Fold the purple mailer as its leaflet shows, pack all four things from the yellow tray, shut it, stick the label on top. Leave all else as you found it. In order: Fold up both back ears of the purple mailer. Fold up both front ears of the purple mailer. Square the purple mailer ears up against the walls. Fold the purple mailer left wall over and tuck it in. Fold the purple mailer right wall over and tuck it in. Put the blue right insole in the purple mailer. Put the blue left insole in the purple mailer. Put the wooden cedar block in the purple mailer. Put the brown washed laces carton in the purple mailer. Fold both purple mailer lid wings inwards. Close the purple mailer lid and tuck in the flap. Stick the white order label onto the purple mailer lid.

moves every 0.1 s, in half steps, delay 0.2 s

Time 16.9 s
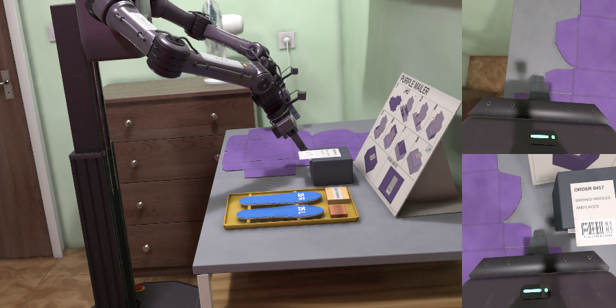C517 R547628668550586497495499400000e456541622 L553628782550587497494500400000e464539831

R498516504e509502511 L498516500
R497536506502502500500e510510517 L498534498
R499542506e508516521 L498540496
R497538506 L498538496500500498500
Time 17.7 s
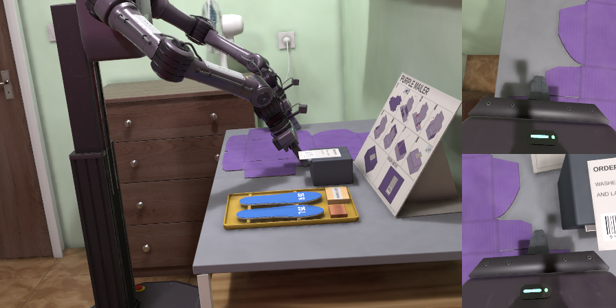C517 R547638670550587497494500400000e458544626 L554638780551586497494500400000e465543827

R500498504 L497492484
L497480488e510490499
L499466486
L498458482
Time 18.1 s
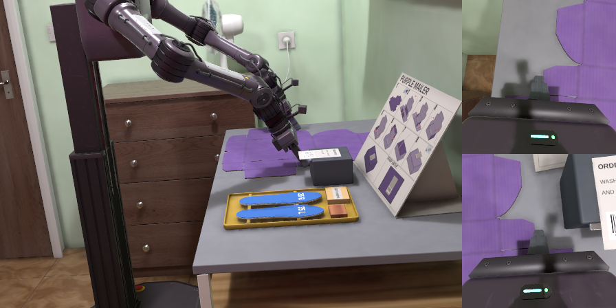C517 R547639671550587497494500400000e458545627 L553638779551586498495501400000e465544826

L496458476
L497460472
L497462468
L496470461
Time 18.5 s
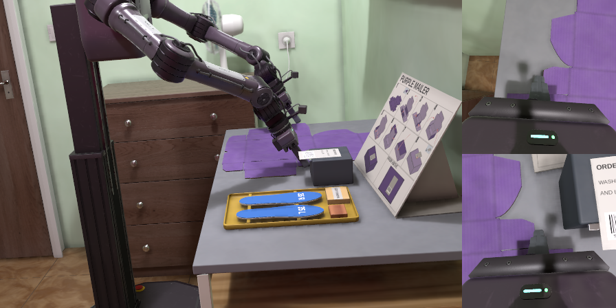C517 R547639670550587496493499400000e458545627 L553630776551586498495501400000e466541828

L495488449
L494504435496502502500
L493508425490502503500
L495500427482500500500e513512471
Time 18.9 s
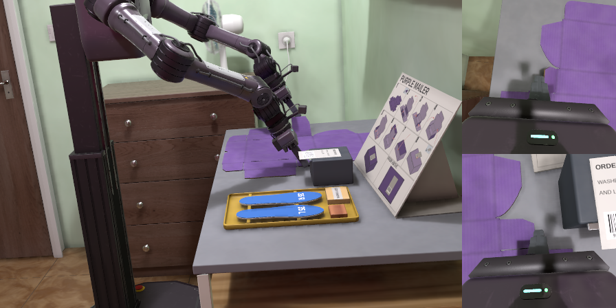C517 R547639670550587496494499400000e458545627 L553624768551586497495500400000e468541826

L492514435480500500500
L493530443482500500500
L494534453486500501500
L495530463492500499500
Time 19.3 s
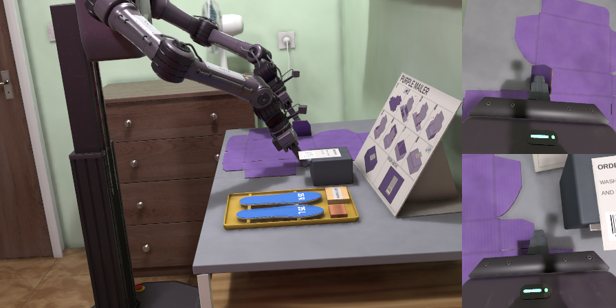C517 R547639671550587497494500400000e458545627 L552628752550586487495488401000e470545820

L495524469496500500500
R498498502 L496518474
R497500508 L497516486
R499498512 L496514496
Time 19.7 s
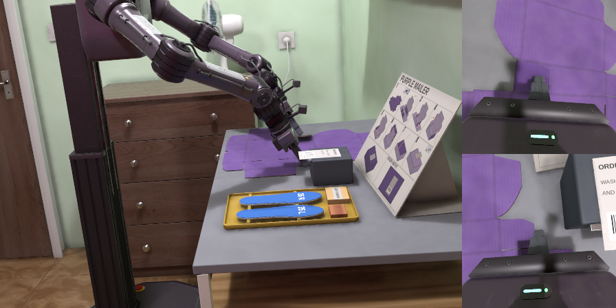C517 R547639671550587497494500400000e458545627 L551634744549585482495483402000e470549814

R499490514 L496510502
R499478514
R501466516
R500460520
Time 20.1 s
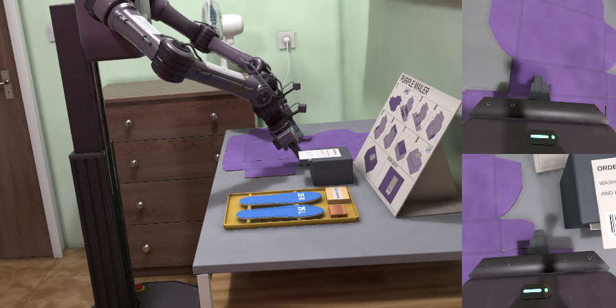C517 R547637671550586496493499400000e458545627 L551636743550585482495483402000e471550812

R500460526
R501462530
R501466536e513492507
R500472542
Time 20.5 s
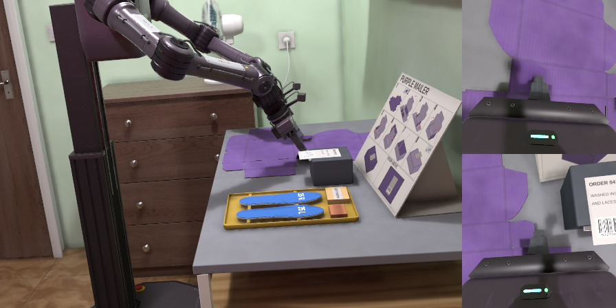C517 R547629674550586496493499400000e459543626 L551636743550585482495483402000e471550812

R501490552
R502508562504498500500
R504508571510500499500
R503500573516500497500
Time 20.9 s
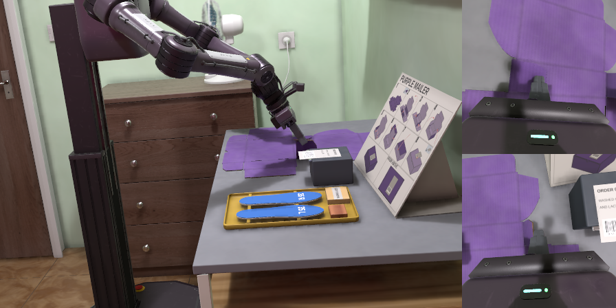C517 R547625683550587497494500400000e461543628 L551636743550585482495482402000e471550812

R502512566520500498500e510514527
R503528558520500498500e508514527 L495506506
R502534546514500499500 L498490520
R499532538 L499468538e501478528
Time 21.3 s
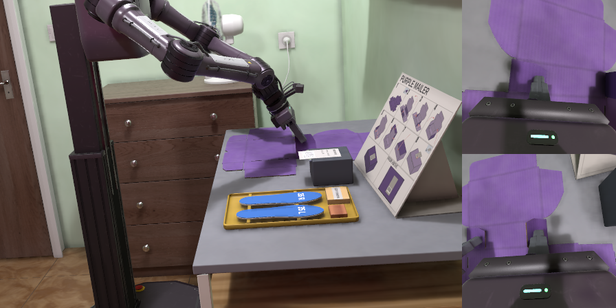C517 R548627698551586508493513401000e464546635 L551636743550585482495482402000e471550812

R497524532502500500500 L501448550
R498512526 L499438554
R496490496 L499432550
R495468463 L496430544
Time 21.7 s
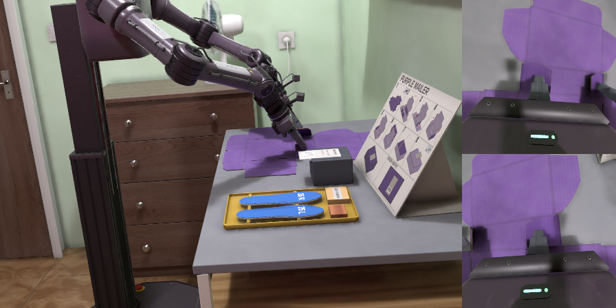C517 R549634706551585512493517402000e464550641 L552628751550585482495482402000e470546819

R495452445 L472448542506500501500
R495444443 L444470541510500499500
R493434449e492470455 L424490543512500499500e466480545
R486432459 L415504548512500499500e462478545
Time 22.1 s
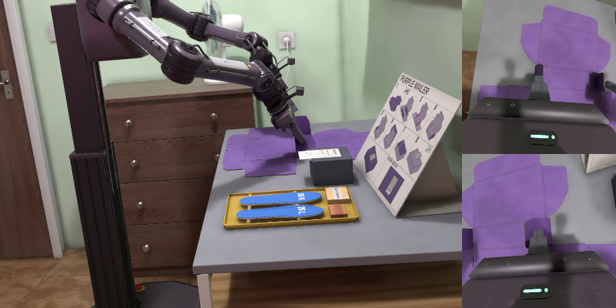C517 R548627698551585512493517402000e463548635 L548615761550585484495485401000e466540829

R461454464496500500500 L411508548512500499500
R435480464490500501500 L409510546512500499500
R417496462488500501500 L410516542510500499500
R409504463488500501500 L412522540508500501500
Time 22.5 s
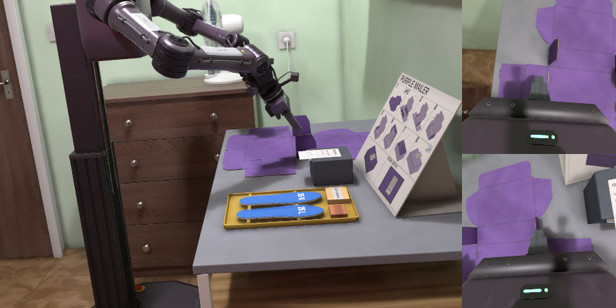C517 R542615689551585510494515401000e458542625 L529616772550586492495494400000e456535840

R407510463488500501500 L412528536506500501500
R409512465488500501500e461486464 L415534532
R408518469490500501500e461484466 L415540532
R410522472492500501500e457484468 L421538529
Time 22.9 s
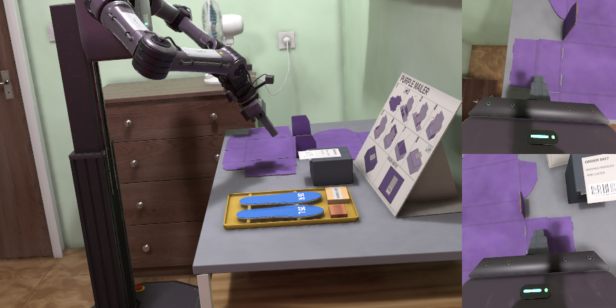C517 R523616681551586502494506400000e448540615 L509621780550586497495500400000e444531849

R410528474 L450522517
R412534478498500500500
R414540478 L498500500
R419538481
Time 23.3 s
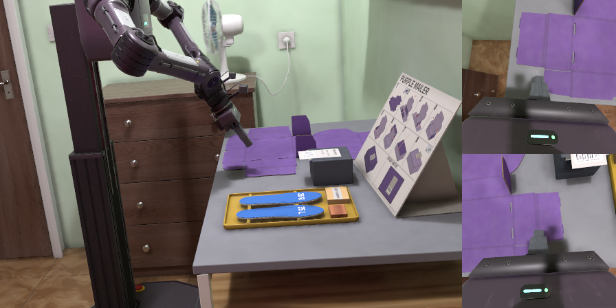C517 R502621675550586497494501400000e438536607 L496628786550586497495500400000e436527852

R449522487
hold
R498500500
hold
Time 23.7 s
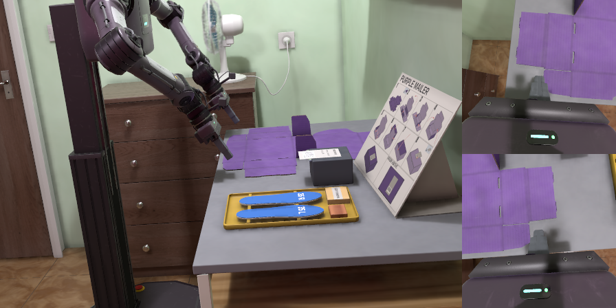C517 R489628672550586497494500400000e430533603 L496628785550586497495500400000e436527852

hold
R498500500
hold
R498500500
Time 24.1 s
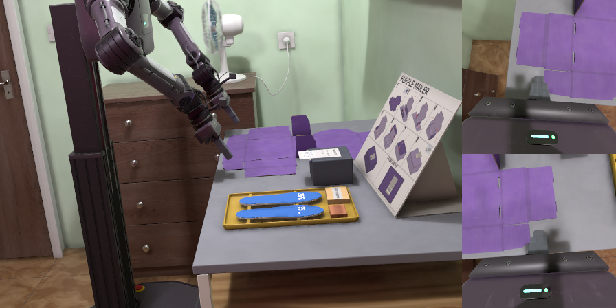C517 R489628672550586497494500400000e430533603 L496628786550586497495500400000e436527852

hold
hold
R501516508 L500516504
R503532514498498500500e523522516 L501534506502502500500
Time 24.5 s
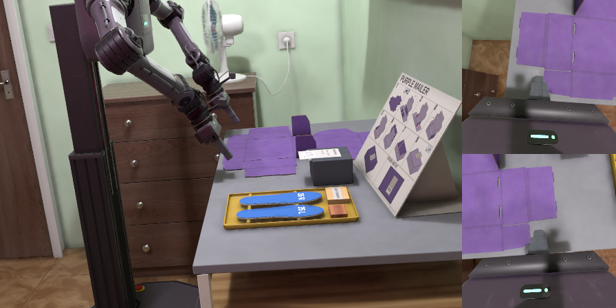C517 R489628672550586497494500400000e430533603 L496628786550586497495500400000e436527852

R501540514 L500542502
R501540508500500500500 L498542498
R497532506 L496532496
R495518506 L497518492e513512491
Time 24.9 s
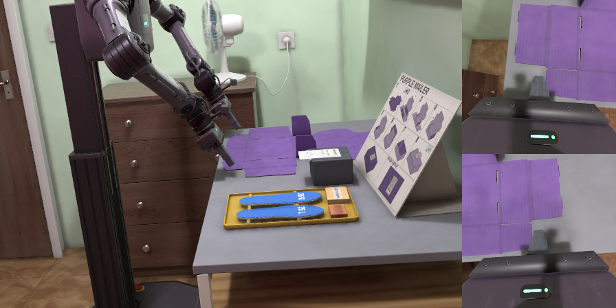C517 R490635674550586497494500400000e433537606 L497635786550587497494500400000e437530851

R495506508 L495506484
R499500506 L496502478
R500500504 L496494478
L499482488
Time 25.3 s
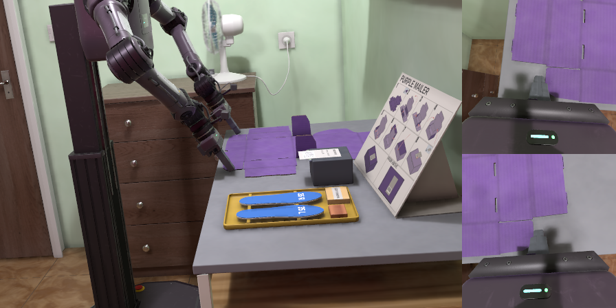C517 R490639676550586497494500400000e434540608 L496638785551586498494501400000e439533849

R500500502 L499466486
L498458482
L496458476
L497460472
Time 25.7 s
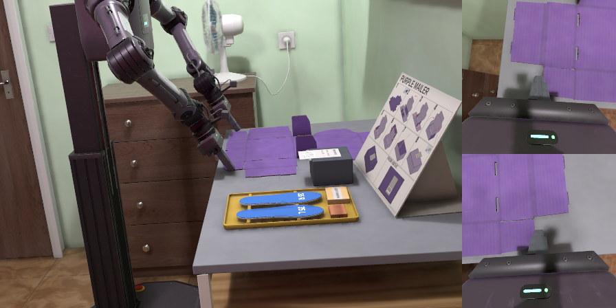C517 R490639676550587496494499400000e434540608 L496634783550586498494502400000e439533849

L497464466
L496472459
L495488447
L494504433494502501500
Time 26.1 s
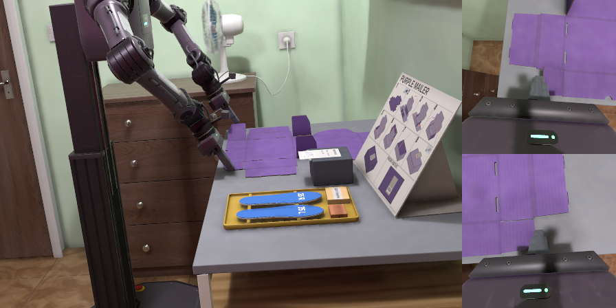C517 R490639676550586496494499400000e434540608 L496626779550586499494502400000e439531850

L491510421488502503500e527540472
L497500427482500500500e522526478
L494512435480500500500
L493528443480500500500
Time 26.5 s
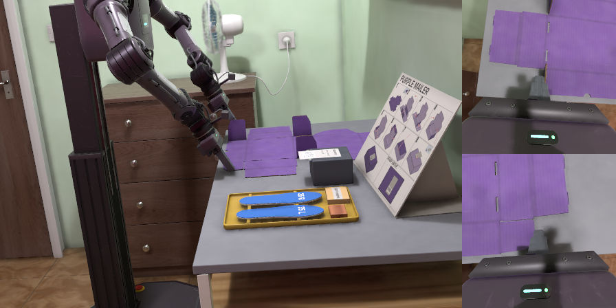C517 R490639675550587496494499400000e434540608 L495626764550587493494496400000e444537846

L494532453486500501500
L495530463492500501500
L497526470
L496520474
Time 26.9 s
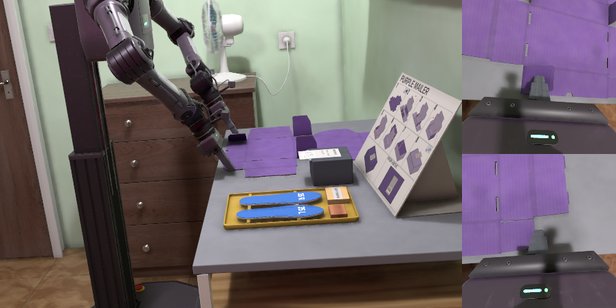C517 R490639676550587496494499400000e434540608 L495632752549585483495484401000e446544841

R501500510 L495518486
R501500514 L496516498
R501490514 L498510502
R501478516
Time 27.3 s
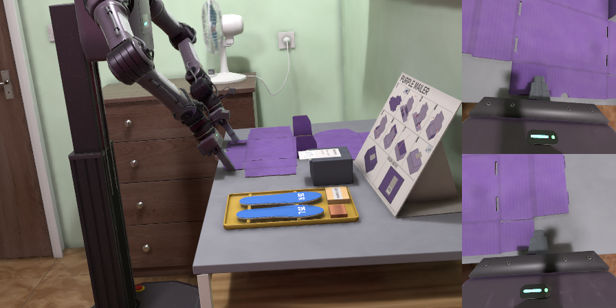C517 R490639676550587496494499400000e435541608 L494636748549585483495483402000e448549836

R500466518
R502460522
R501460528
R501460532e508500503
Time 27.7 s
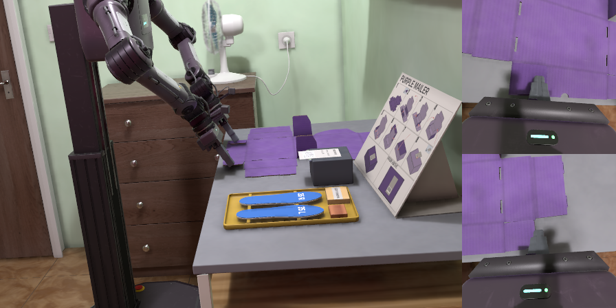C517 R490634677550587496494498400000e434540608 L494636748550585483494483402000e448549836

R503464536
R502472542
R503488555
R504506567504498500500
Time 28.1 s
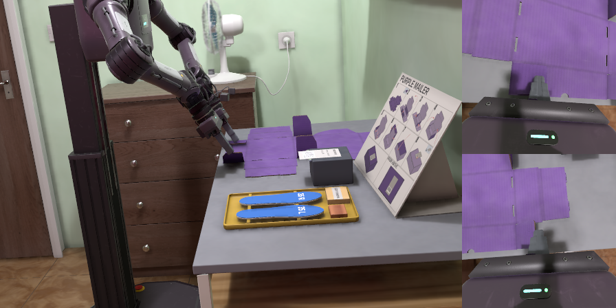C517 R490625682550586495494498400000e435540608 L494636748550585483495483402000e448549836

R506506571510500499500
R503498573518500498500e522520526
R502512564520500498500e524512522
R503528558520500500500e524512524
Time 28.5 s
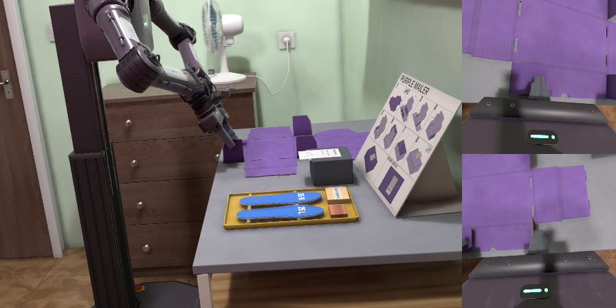C517 R491625696550586501494504400000e438547614 L494636748549585482494482402000e448549836

R502534546514500499500
R501532536508498499500
R499526532
R498516524 L498508504
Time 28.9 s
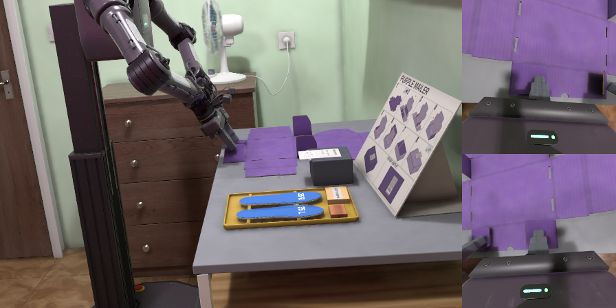C517 R492632708551585511494516402000e444550620 L494636748550585482494483402000e448549836

R497492494 L498490520
R496466461 L500468538
R495448445 L502448548
R493440445 L499440552e484442545
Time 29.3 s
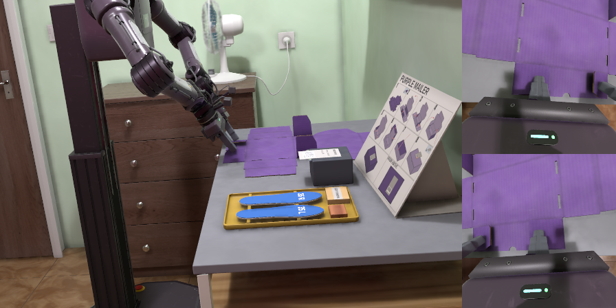C517 R492632709551585512495517402000e445552623 L495634751549585482494483402000e447548837

R494434451e472462457 L500432548
R496434461498496502510e479466468 L505430537500504500510
R500454478496484502508 L511450513504512500508
R499480492494474501513 L517474488506522501515
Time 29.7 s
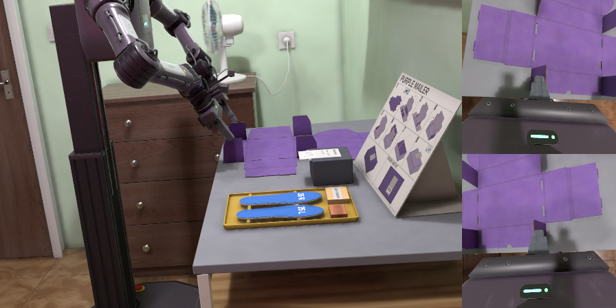C517 R491618698551585512495517402000e438544612 L495620761549585482494483402000e443536847

R500494498492470503500 L523490470508530501500
R500498500492468503510 L526498460510532501523
R500500502492466503500 L524502456510532501500
R498500502492466503521 L522502458508534501514
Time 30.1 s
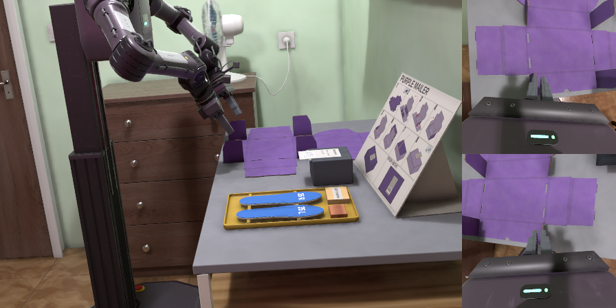C517 R491614696546587518515512402006e436539608 L499615758545586477476488404010e445532847

R496498502492466503500 L522502458508534501500
R496498502492466503527 L522502460510534501509
R498498502492466503500 L522502460510534501500
R498498502494468503526 L524504460508534501508
